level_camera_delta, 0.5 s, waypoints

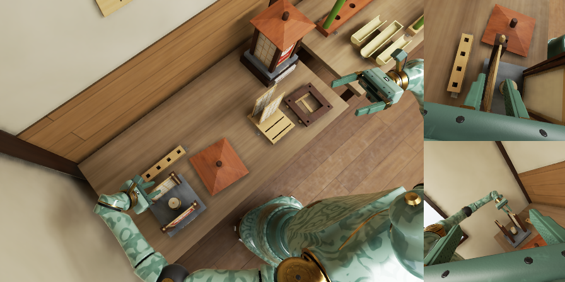R 384 647 329, -95 7 -30, -26 35 90, 110. L -210 969 111, 45 82 36, 63 0 -78, 30. Base. Camera 1215, 1 96 29, 100 -1 0

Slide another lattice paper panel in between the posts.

R500500500 L532445527500500500500 B500500500
